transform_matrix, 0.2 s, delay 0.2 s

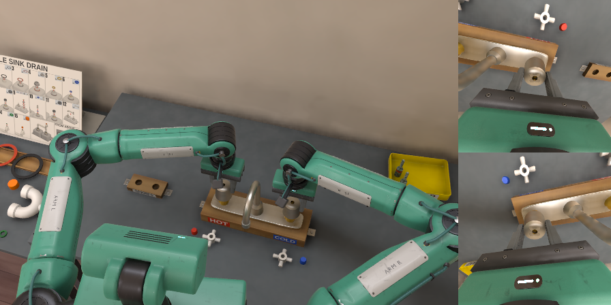R 490 -265 127, 1 0 -100, 22 98 0, 45. L 536 -69 129, 0 2 -100, 20 98 2, 45. Base. Camera -222 -188 1260, 61 8 -79, 9 -100 -3
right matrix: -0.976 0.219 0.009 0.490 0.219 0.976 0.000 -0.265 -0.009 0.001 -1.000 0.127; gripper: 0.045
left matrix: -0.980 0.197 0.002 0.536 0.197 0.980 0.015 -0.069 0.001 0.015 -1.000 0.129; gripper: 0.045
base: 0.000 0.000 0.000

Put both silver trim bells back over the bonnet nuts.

right matrix: -0.976 0.220 0.009 0.491 0.220 0.976 0.000 -0.264 -0.009 0.002 -1.000 0.122; gripper: 0.035
left matrix: -0.981 0.196 0.002 0.536 0.196 0.981 0.015 -0.069 0.001 0.015 -1.000 0.124; gripper: 0.034
